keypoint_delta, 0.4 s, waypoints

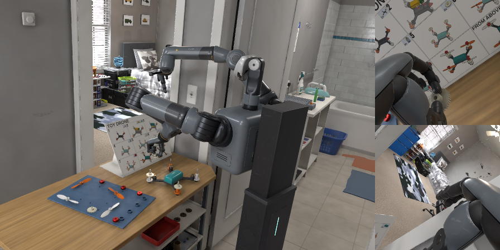R -109 357 1727, 11 90 41, -30 -37 88, 96, tips 17 -13 122, 29 106 123, 6 107 125, -18 107 121. L -117 712 1535, -2 100 1, 82 3 -57, 3, tips 17 -31 107, 25 -58 109, 6 -45 64, -14 -43 57. Base. Camera 828, 3 32 95, 100 -8 0

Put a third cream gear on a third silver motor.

R500500500t500500500i500500500m500500500r500500500 L582511553496499504504499500t501496499i500505498m500500500r500500500 B500500500
